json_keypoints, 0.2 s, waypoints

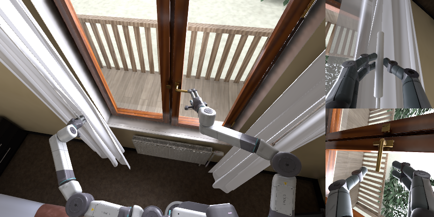R 715 154 1336, 82 38 -42, 38 18 91, 56, tips 0 -37 145, 12 36 147, -12 36 146. L 516 878 1197, 72 32 -62, -41 91 -1, 10, tips 0 14 145, 12 -13 146, -12 -12 146. Camera 37 187 2210, 54 12 -83, 18 -98 -3
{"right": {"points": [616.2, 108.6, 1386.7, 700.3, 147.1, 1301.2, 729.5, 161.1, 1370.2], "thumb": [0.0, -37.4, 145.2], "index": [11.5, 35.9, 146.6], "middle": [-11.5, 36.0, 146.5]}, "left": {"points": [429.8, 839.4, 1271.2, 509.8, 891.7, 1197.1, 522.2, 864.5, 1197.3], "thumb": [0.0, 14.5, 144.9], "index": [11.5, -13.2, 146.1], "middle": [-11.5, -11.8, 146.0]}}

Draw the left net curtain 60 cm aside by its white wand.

{"right": {"points": [616.6, 108.9, 1386.3, 700.5, 147.3, 1300.6, 729.9, 161.4, 1370.0], "thumb": [0.0, -37.5, 145.2], "index": [11.5, 36.1, 146.6], "middle": [-11.5, 36.7, 145.9]}, "left": {"points": [432.9, 837.1, 1267.4, 514.7, 884.5, 1192.8, 522.9, 866.2, 1192.9], "thumb": [0.0, -8.1, 133.8], "index": [11.5, 5.5, 139.0], "middle": [-11.5, 4.6, 138.4]}}
